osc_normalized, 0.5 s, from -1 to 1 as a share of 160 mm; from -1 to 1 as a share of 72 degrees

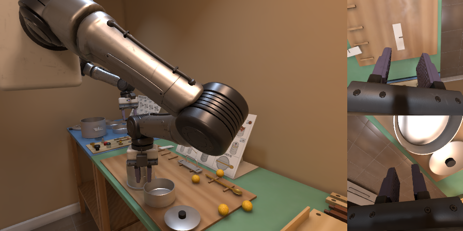R 237 -169 992, -2 0 -100, 86 -52 -2, 24. L 374 251 1098, -9 -29 -95, -95 32 -1, 46. Base. Camera -31 -741 1331, 55 81 -21, 82 -57 -3

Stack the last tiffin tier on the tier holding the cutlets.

[-0.029, 0.003, -0.078, -0.002, -0.010, 0.021, 0.49, 0.026, 0.076, 0.000, -0.005, 0.007, 0.009, 0.03, 0.000, 0.000, 0.000]
